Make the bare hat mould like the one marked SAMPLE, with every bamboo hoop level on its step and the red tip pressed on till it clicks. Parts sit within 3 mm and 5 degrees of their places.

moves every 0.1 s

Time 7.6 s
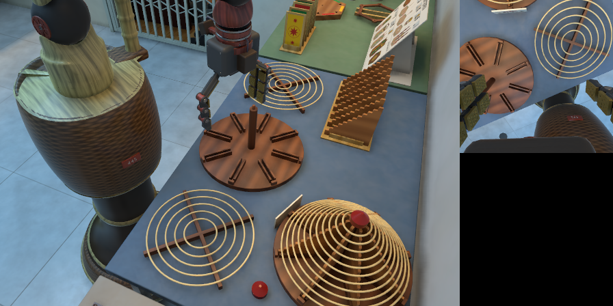C547 R501625392500600499426499433132e426494434

R498498500
B499502500
B496508500
B493517500
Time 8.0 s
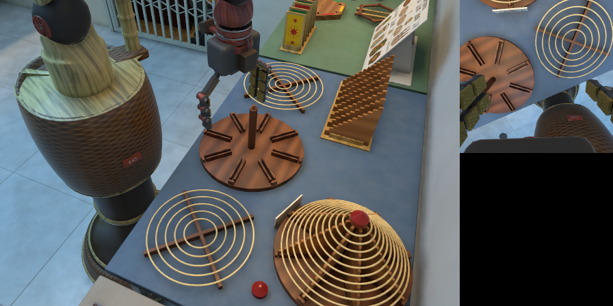C547 R501625394500600500426500433132e427494436

B489525500
B486533500
B483539500
B481543500
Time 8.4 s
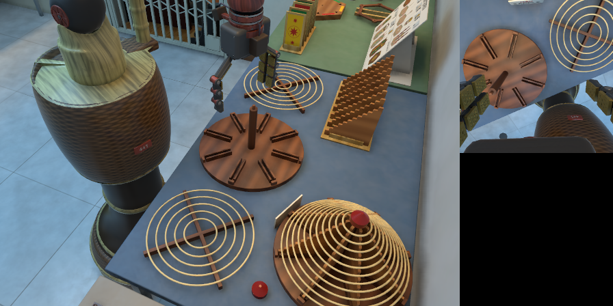C547 R508625409500600499426499433132e432494449

B480546501
B480548501
B479548500
B480546500
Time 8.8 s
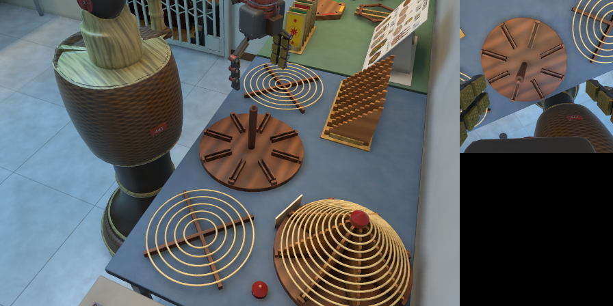C547 R517625428499600499426499433132e441494468

B482542500
B484537501
B487531501
R498499499 B490523500
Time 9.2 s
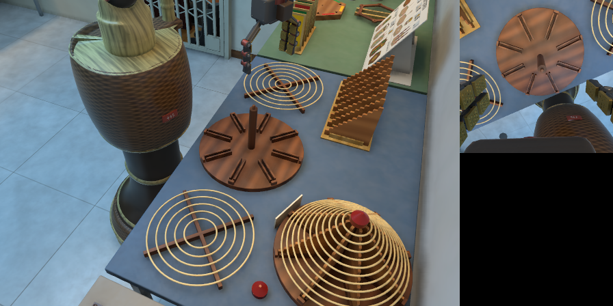C547 R523625443499600499426499433132e448494483

B494514500
hold
hold
R500498500500500500460 B500500500
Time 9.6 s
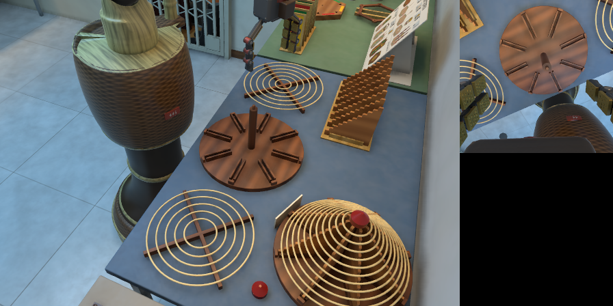C547 R524625444500600499426499433132e450494487

R510498503500498500460
R523498506500496500460
R537499505500494500500
R547499504500492499500
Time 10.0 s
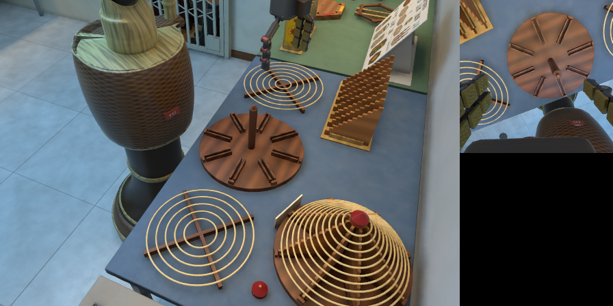C547 R536625446499600499431499428124e456496485

R553499504500491499460
R554498505501491499460
R553498506501491499460
R553499506500491498460
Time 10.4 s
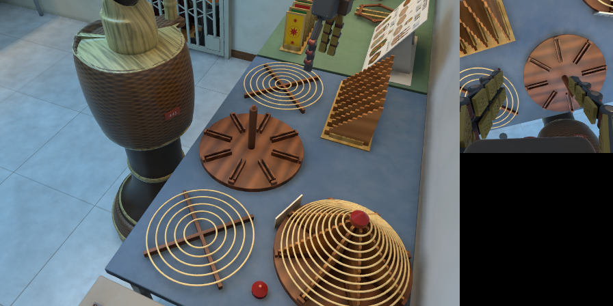C547 R559625448499600500441499419088e472503482

R553505506500492498460
R552511506500492499460
R548521505500492499460
R543530504500492498460
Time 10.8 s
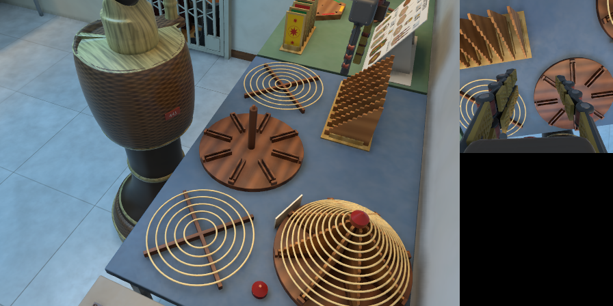C547 R581632451498600500451499413052e489514480

R536539503501494498468
R531543503501495498500
R527545503500496499500
R525543502499496498500
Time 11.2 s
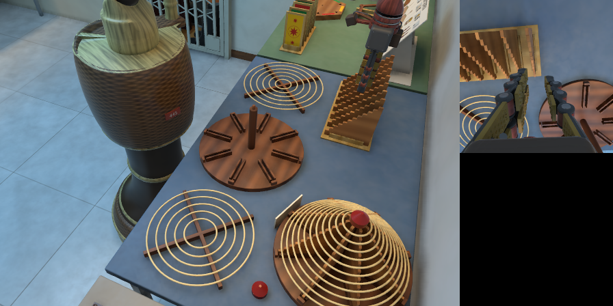C547 R594651452499600500457500410025e504529478

R519534501500496498500
R513524501
R505510500
R500502500
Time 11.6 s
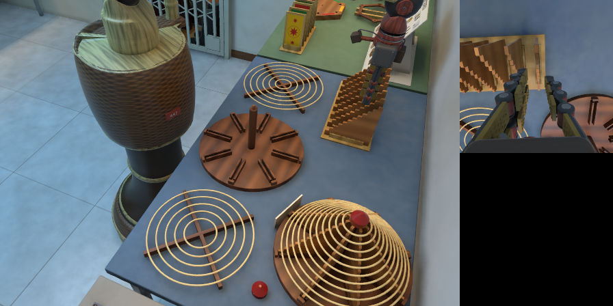C547 R600660452500600501460500409025e511538478

hold
hold
hold
hold
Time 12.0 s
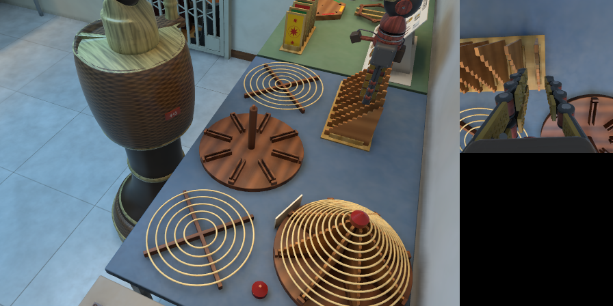C547 R600660452500600500460501409025e511538478

R498498500
R497497500
hold
hold
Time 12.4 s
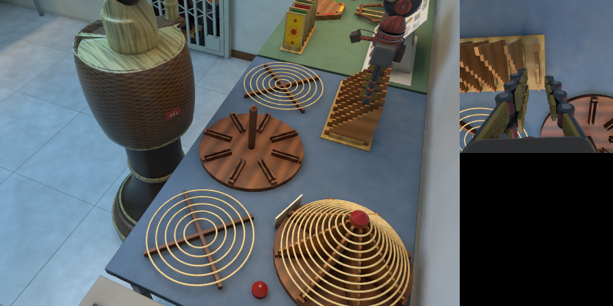C547 R599660452500600500460501409025e510537478

R498498500
hold
R499503500499499500500
R499511499
R499520499
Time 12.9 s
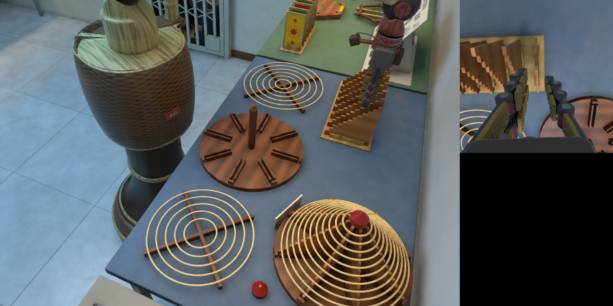C547 R599663452500600500460500408025e511539478

R499525499499500500500
R498529499
R498533500
R498531500
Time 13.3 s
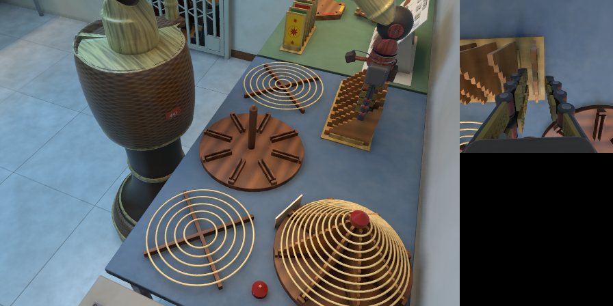C547 R600676452500600499460499408025e515546477

R498527500
R498517500
R498507500
hold
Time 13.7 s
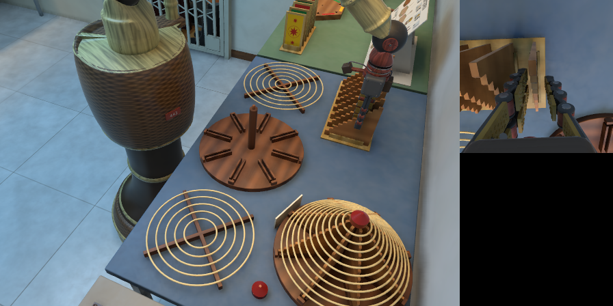C547 R599683452500600499460499408025e517551476

hold
R498498500500500500476
hold
R499498500
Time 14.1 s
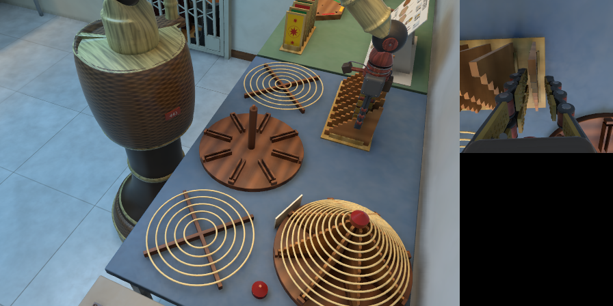C547 R599683452500600499460499408025e517551476

hold
hold
hold
hold
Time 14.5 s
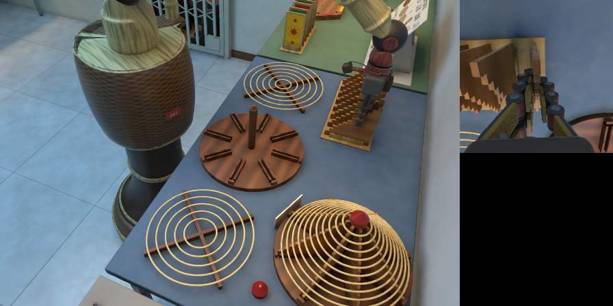C547 R599683452500600499460499408006e517551476

hold
hold
hold
hold
hold
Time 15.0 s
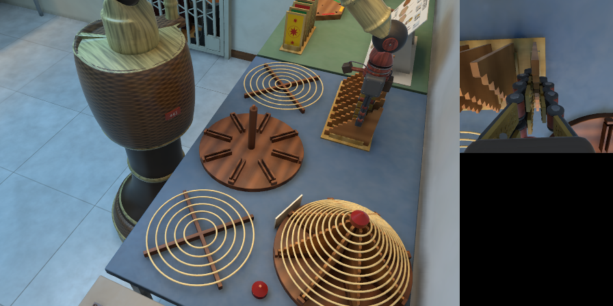C547 R599683452500600499460499408005e517551476

hold
hold
R498497500
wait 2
R498487500
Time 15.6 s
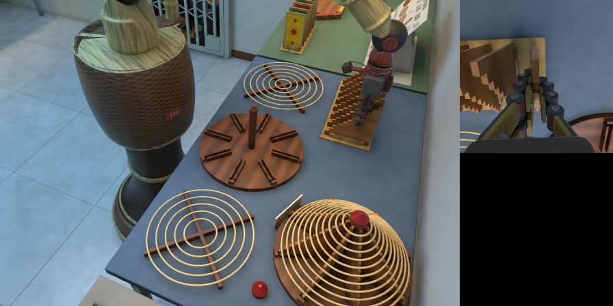C547 R599683452500600499460499408005e517550476

R498477500
R497468499500498500500
R493466499500496501500
R489460495500491500500
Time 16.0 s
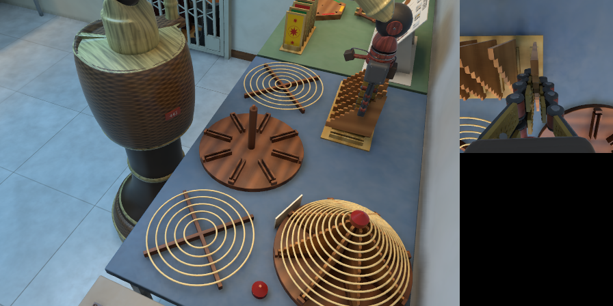C547 R598670451500600499464499407005e514544477

R483458491500485500500
R474463485500477500500
R467472481500470501500
R462484479501465501500
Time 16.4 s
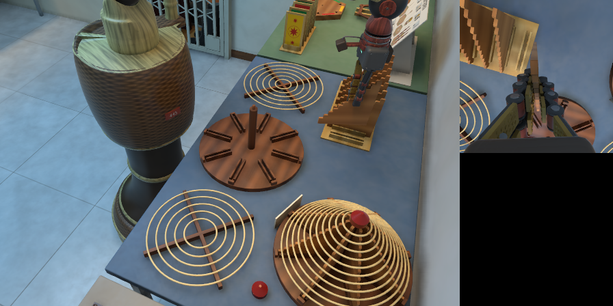C547 R587657445501600499499499400005e504531475

R460493477501463501500
R459498477500462501500
R459499477500462501500
R459498477500461500500
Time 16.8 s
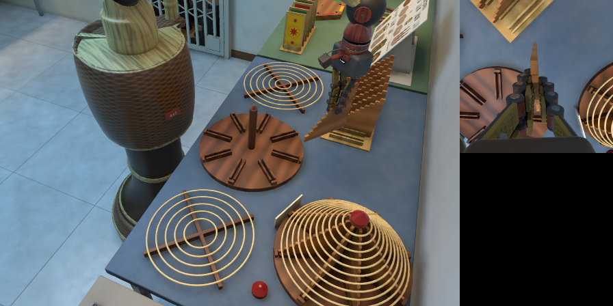C547 R571657435500600500551500414005e495524471

R458498477500461500500
R458498477499462500500
R459498477499462500500
R459498477500461501500
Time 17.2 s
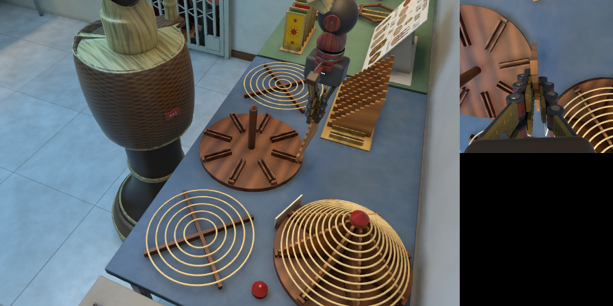C547 R554657425501600500589500454005e486519467

R459498477500461501500
R459498476500462500500
R459499477500463500500
R463500479499465500500
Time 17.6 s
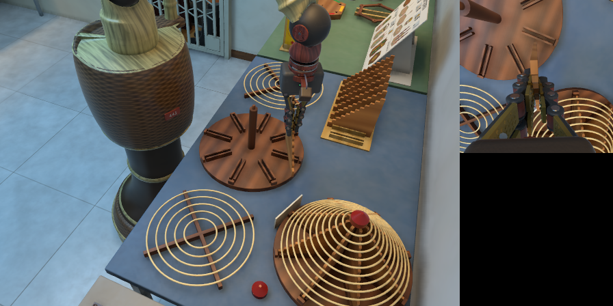C547 R538657416500600501600500507005e477515462

R468503483499470500500
R475511490499477500500
R480519499500485501500
R484522514500492501500
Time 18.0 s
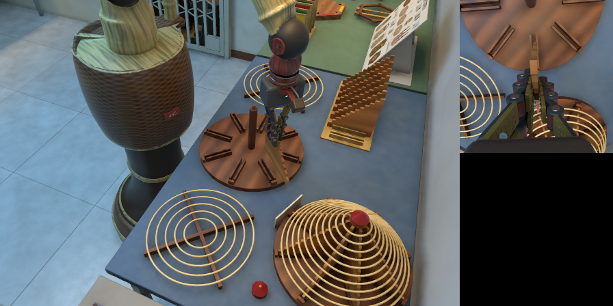C547 R528663413500600500594500535005e474515459

R486518526
R487514529
R490509522
R493505512
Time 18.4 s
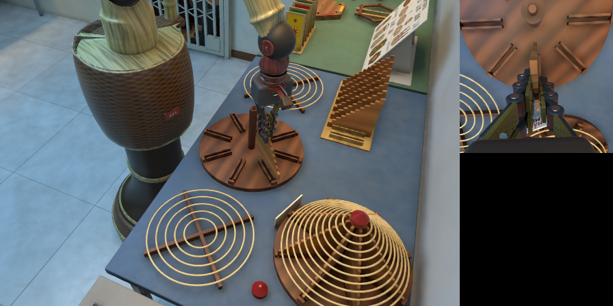C547 R524669423499600500593501537005e474515462

hold
hold
hold
hold
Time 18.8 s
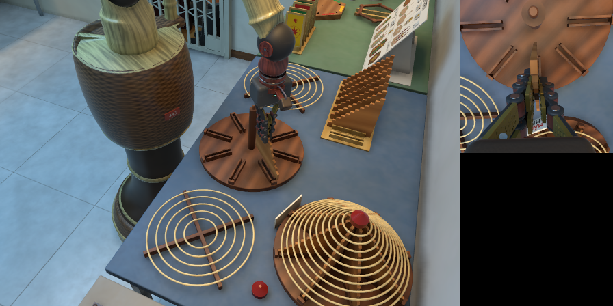C547 R524669423499600501593500537005e474516462

R499498501
R499498501
hold
R499498500
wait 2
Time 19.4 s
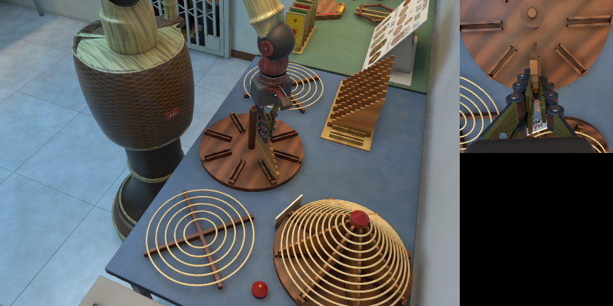C547 R524669423500600500593500537005e474516462

R497502505
R495506509
R494509512499500499500
R495509511
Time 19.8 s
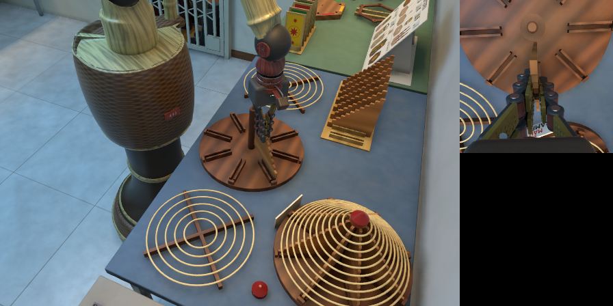C547 R522672427500600500593500537005e475516463

R496509508
R497510504
R498511502
R498510501
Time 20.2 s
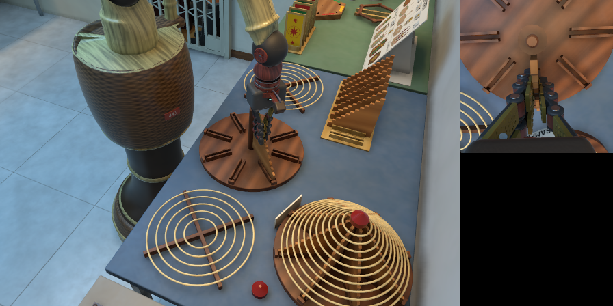C547 R522677429500600500593500537005e477518462

R499509500
R499509500
R499505500
hold
hold
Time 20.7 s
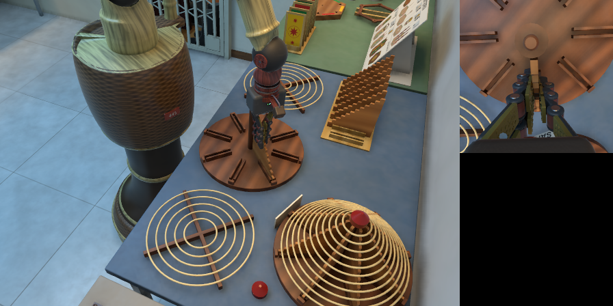C547 R522680429500600500593500537005e479521461

R498500500500500499518
hold
hold
R499500500500500500500
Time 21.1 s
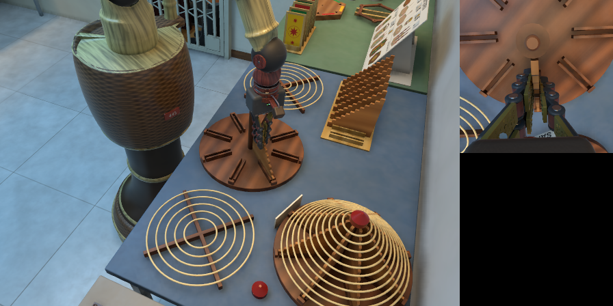C547 R522681429500600500593500537010e479521461

hold
hold
hold
hold
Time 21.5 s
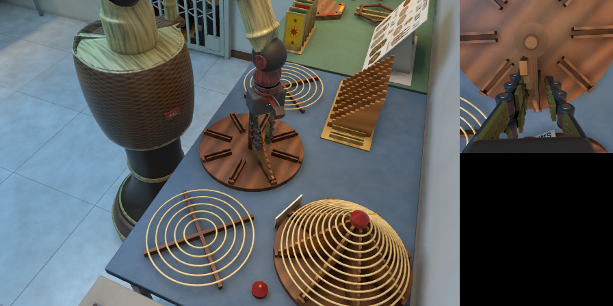C547 R522681429500600500593500537024e479521461

hold
hold
hold
R499496500
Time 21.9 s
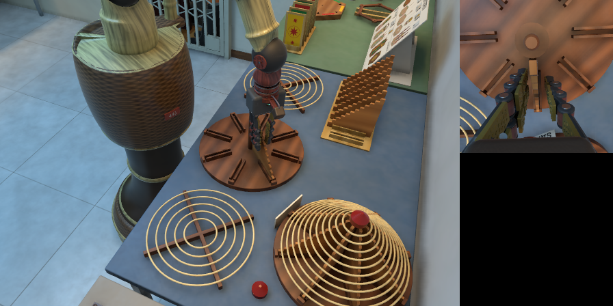C547 R522681429500600500593500537024e479521461

R499487500
R498475501
R498460501
R499449501
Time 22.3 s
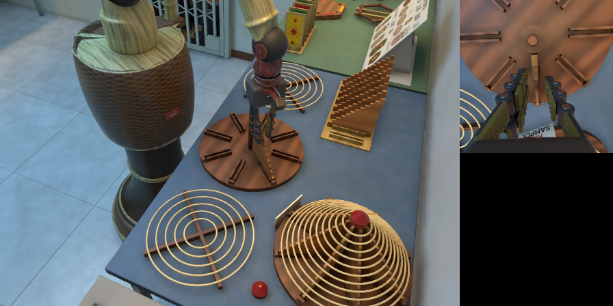C547 R522672429501600500593500536024e474515464

R504446504500499500500
R510450509500498500500
R519466517501496501500
R527481525501494501500
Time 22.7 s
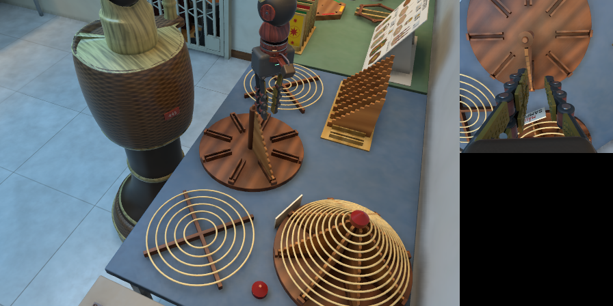C547 R526653432501600499592499539024e466506473

R535493532501492501500
R540497536500491500500
R541499538500491500500
R541498538501491499500
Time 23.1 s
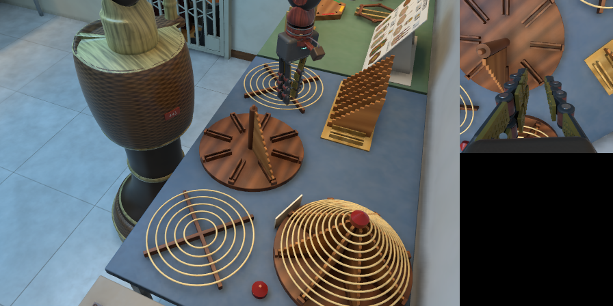C547 R542651446499600499587501550024e474508479

R542498538501491499500
R542498538501491499500
R542499539501491500500
R542499538500491499500
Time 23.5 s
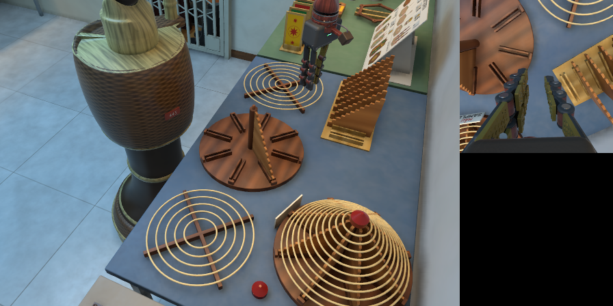C547 R560651462499600499580501561024e484512485

R542499538500491499500
R542498538501491499500
R542498538501491499500
R541498537501491499500
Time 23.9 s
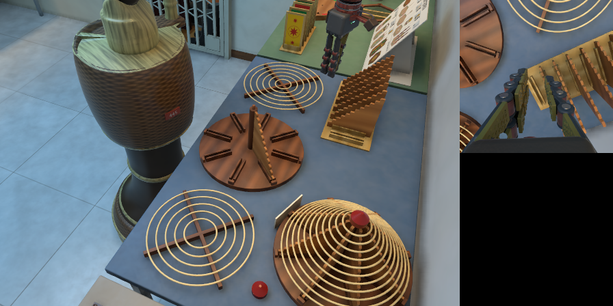C547 R579651478499600499571501570024e495519492

R541498537500491499500
R542498537500490499500
R542498538501490499500
R541499538501491499500
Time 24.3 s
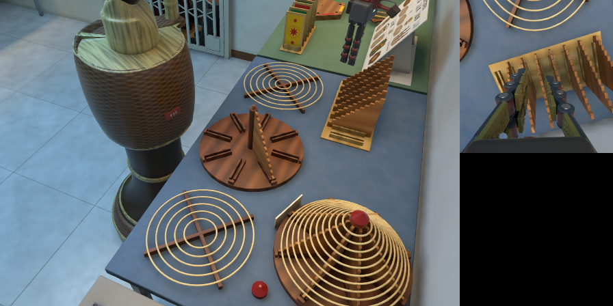C547 R597651493499600499561502579024e506528499

R541498538500491499500
R541498537500491499500
R541501537501491499500
R540507536501491499500
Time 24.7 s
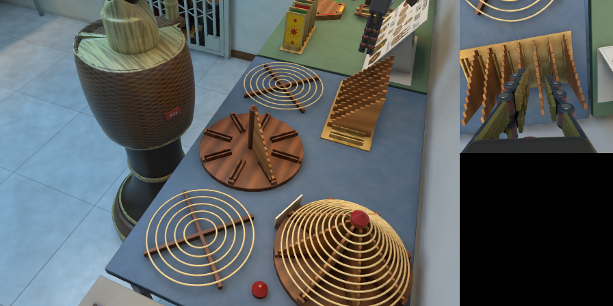C547 R615651509499600498550502587024e517542506

R536516533500492499500
R531524529500493499500
R522526521501495499500
R513521513501497499500
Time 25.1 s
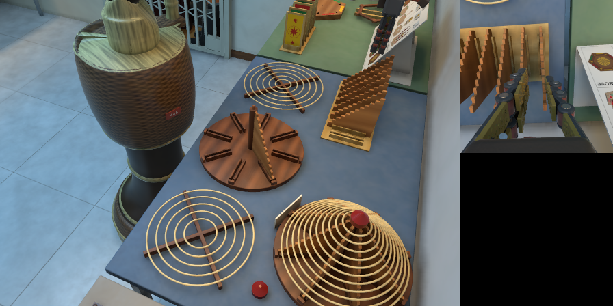C547 R629661521498600498541502591024e527563513

R504510505
hold
hold
hold
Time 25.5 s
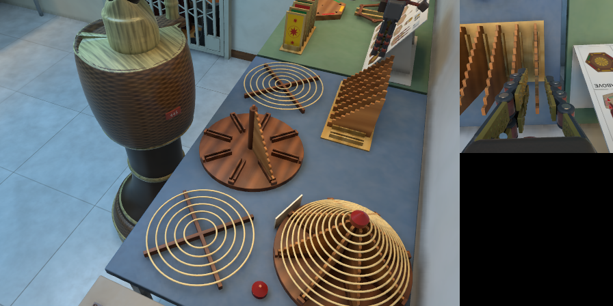C547 R630664523499600499540501592024e528566514

hold
R499499500
R499502499
R501508498500500499500
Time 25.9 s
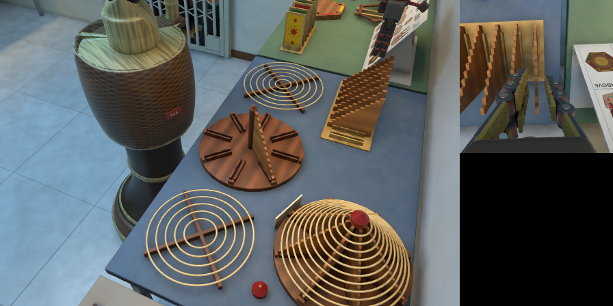C547 R631664523499600499540501592024e529567514

R501516497
R500522498
R499526499
R499528499
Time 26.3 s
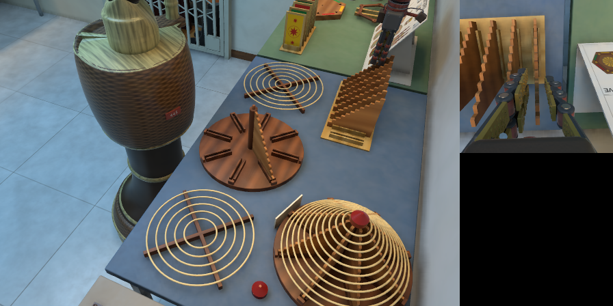C547 R632674522499600499540501592024e530574513

R498526499
R497521500
R497512500
R497504500
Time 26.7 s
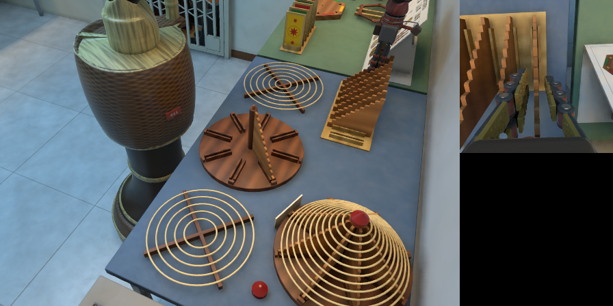C547 R632683522499600499540501592024e532580513

hold
hold
R498497500500500499476
R498498500
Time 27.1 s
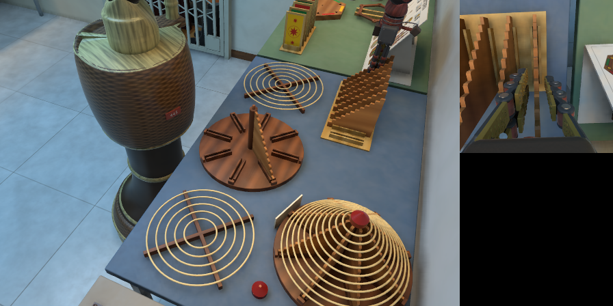C547 R632684522500600499540501592024e531580513

hold
hold
R497497500
hold
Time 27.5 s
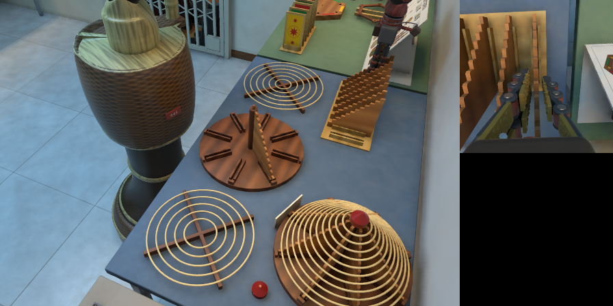C547 R632684522500600499540501592012e531579513

hold
hold
hold
hold
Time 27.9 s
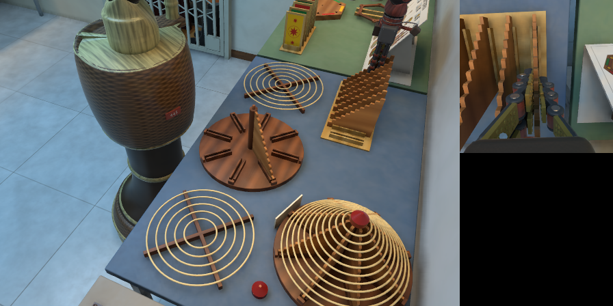C547 R632684522500600499540501592005e531579513

hold
hold
R497487500
R496476501
R493463502
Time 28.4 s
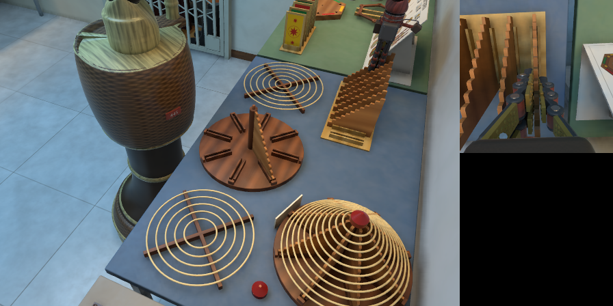C547 R632680522501600499540501592005e531575513

R488458504
R484451506
R480447508
R478447506500502501500
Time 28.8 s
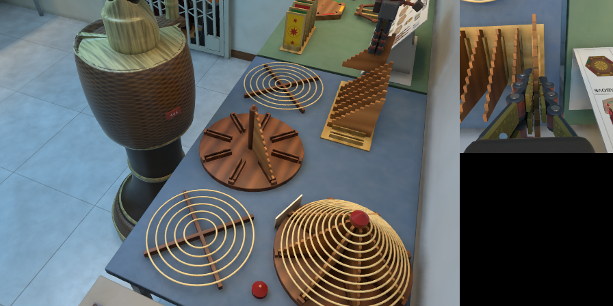C547 R626661524501600499540500592005e525558514

R478452502500505501500
R478467492501512501500
R477480481501520501500
R471491470501529501500
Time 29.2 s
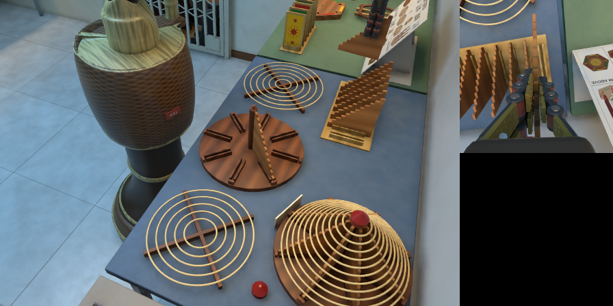C547 R618647521501600500555500584005e517542512

R465496463500536501500
R461497459500539501500
R460497459500540501500
R460497460500540501500
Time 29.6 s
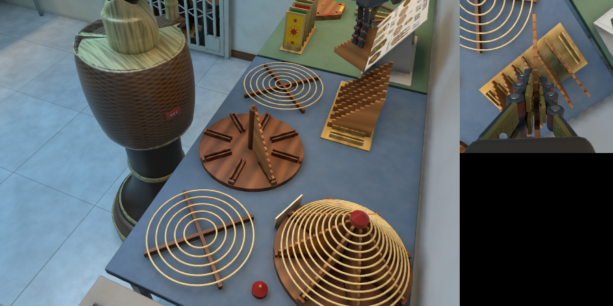C547 R603646505501600500590499544005e507529504

R460498460500540501500
R461498459500540501500
R461498459500540501500
R461498459500540501500
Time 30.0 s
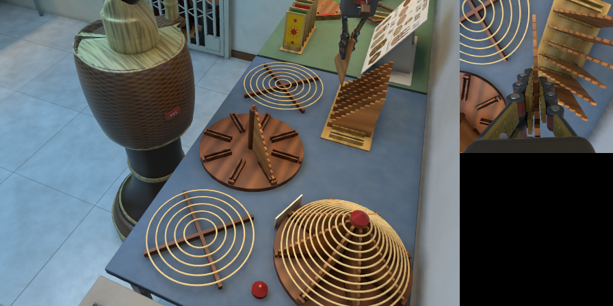C547 R587647488501600501599499487005e497520496

R461498459500540501500
R460498459500540501500
R461498459500541501500
R461498460500541501500
